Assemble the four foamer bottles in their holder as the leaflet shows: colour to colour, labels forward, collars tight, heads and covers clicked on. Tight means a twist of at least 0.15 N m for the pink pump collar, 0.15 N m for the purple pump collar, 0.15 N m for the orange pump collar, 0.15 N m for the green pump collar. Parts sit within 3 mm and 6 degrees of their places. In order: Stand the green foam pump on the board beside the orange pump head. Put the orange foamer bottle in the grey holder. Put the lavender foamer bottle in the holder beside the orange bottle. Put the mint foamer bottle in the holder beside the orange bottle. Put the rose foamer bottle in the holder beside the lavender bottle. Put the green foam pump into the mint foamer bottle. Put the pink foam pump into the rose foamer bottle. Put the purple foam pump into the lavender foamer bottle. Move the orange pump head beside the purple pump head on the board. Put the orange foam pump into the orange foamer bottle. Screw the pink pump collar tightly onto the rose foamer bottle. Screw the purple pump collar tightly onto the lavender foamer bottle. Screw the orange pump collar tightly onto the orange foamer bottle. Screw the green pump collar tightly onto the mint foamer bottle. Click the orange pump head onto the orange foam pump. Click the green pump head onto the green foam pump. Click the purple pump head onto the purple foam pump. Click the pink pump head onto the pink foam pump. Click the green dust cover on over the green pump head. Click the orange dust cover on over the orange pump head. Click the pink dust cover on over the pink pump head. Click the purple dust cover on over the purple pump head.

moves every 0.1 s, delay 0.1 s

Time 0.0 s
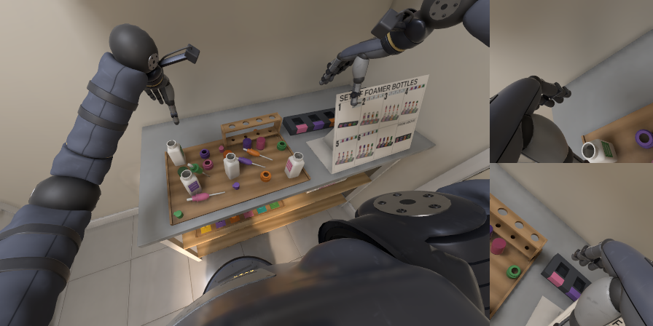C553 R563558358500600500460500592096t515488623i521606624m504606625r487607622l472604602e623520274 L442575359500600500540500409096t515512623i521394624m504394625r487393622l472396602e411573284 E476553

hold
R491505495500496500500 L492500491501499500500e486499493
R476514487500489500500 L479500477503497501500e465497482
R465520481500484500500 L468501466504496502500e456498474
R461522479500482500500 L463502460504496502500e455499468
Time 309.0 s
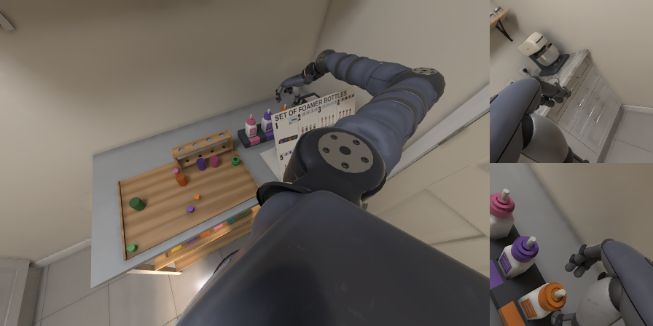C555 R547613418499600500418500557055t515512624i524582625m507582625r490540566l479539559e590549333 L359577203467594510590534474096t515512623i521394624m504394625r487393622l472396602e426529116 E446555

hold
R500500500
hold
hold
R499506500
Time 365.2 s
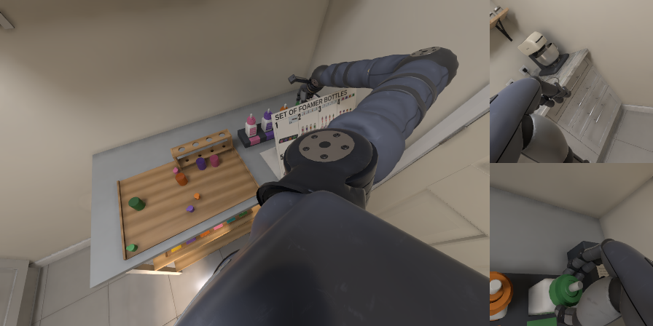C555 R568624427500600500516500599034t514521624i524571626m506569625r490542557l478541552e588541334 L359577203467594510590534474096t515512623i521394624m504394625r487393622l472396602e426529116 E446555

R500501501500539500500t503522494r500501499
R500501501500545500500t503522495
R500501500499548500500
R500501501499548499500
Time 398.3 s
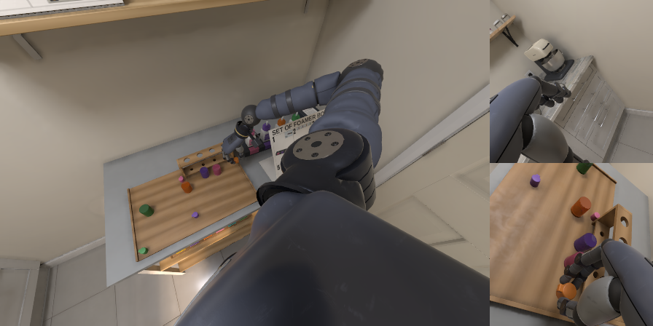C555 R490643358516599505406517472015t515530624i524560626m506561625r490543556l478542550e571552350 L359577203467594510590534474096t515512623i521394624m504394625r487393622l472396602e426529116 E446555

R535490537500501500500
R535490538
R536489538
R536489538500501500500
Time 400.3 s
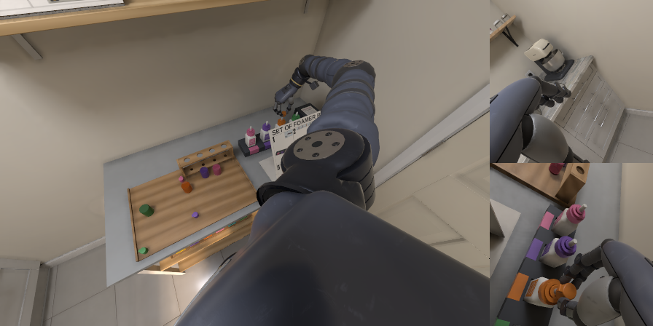C555 R547629418516599504404517477015t514530624i524560626m506561625r490543556l478542550e567554352 L359577203467594510590534474096t515512623i521394624m504394625r487393622l472396602e426529116 E446555

R501503500499500504500
R500505500
R500505500
R500504500
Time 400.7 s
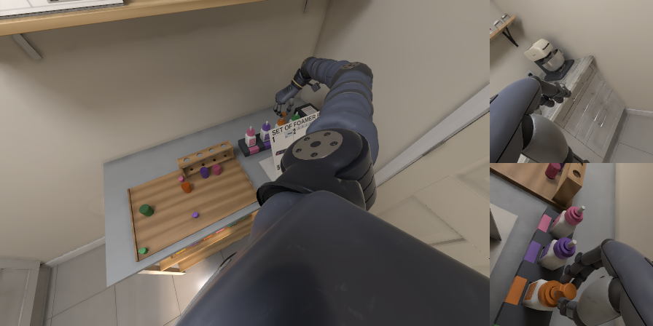C555 R547631418512599503403512477015t515530624i524560625m506561625r490543556l478542550e566556352 L359577203467594510590534474096t515512623i521394624m504394625r487393622l472396602e426529116 E446555

R500504500 L500500500
R500504499
Rt501509497i499494498m500496498
R501502500t502511497m500495498
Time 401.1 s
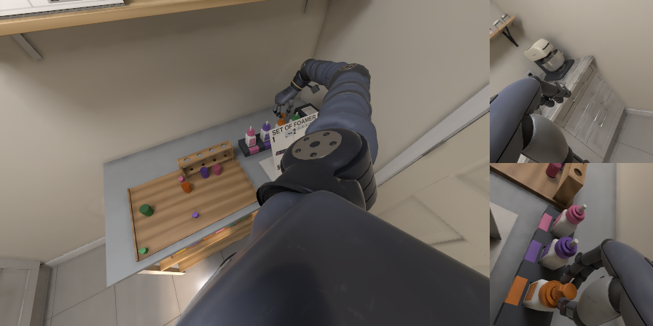C555 R547632418512599503403512477015t514530624i524560625m506561625r490543556l478542550e566556352 L359577203467594510590534474096t515512623i521394624m504394625r487393622l472396602e426529116 E446555

Rt502513497i499493498
Rm500494498
hold
R501503500t502513496
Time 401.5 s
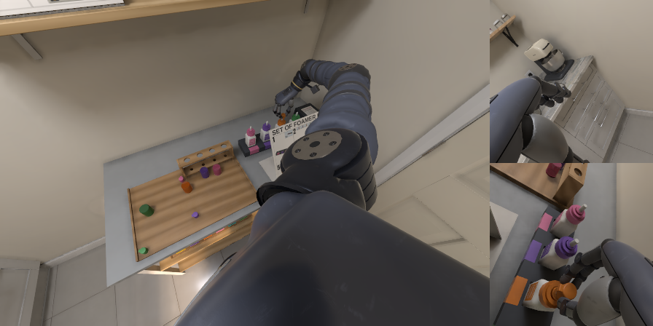C555 R547632418512599503403512477014t515531624i524559625m506560625r490543556l478542550e565556352 L359577203467594510590534474096t515512623i521394624m504394625r487393622l472396602e426529116 E446555

R501505500
R500506500
R500507500
R501508500
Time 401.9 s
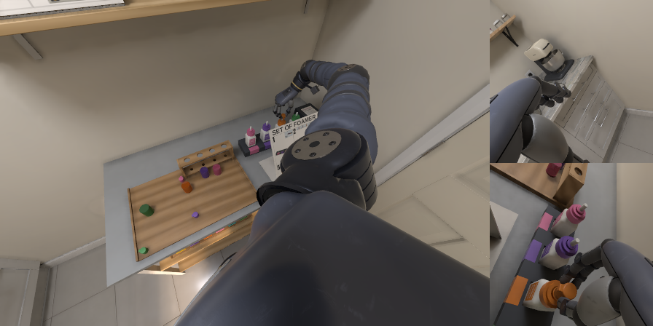C555 R547633418512599503403512477014t515531624i524559625m506560625r490543556l478542550e565557353 L359577203467594510590534474096t515512623i521394624m504394625r487393622l472396602e426529116 E446555

R501508500
hold
hold
R500505500
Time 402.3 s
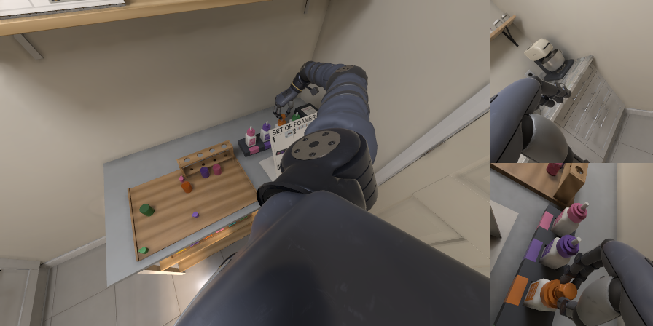C555 R547634418512599503403512477014t515531624i524559625m506560625r490543556l478542550e565557353 L359577203467594510590534474096t515512623i521394624m504394625r487393622l472396602e426529116 E446555

hold
R501500501500500500500
hold
hold
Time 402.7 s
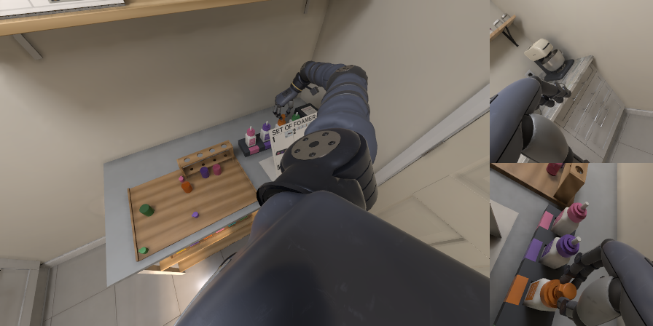C555 R547634418511599504403512477014t515531624i524559625m507560625r490543556l478542550e565557353 L359577203467594510590534474096t515512623i521394624m504394625r487393622l472396602e426529116 E446555

R500501500
hold
R500500500
hold
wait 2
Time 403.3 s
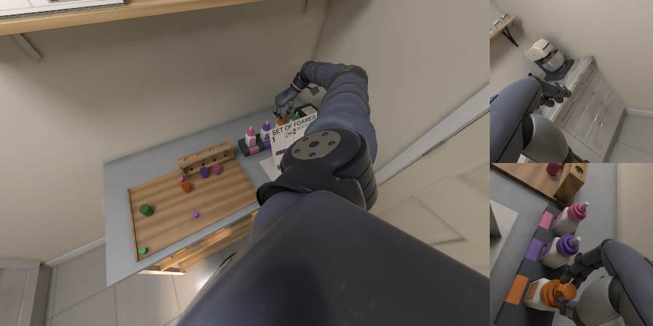C555 R547634418511599503403512477014t515531624i524559625m507560625r490543556l478542550e565557353 L359577203467594510590534474096t515512623i521394624m504394625r487393622l472396602e426529116 E446555

Rt501510497i499494498m500496498
R500503500t500503499i500498499m500498499
R499505499t500499500i500501500m500501500
Rt500498500i500503500m500502500
Rt500497500i500504500m500504500
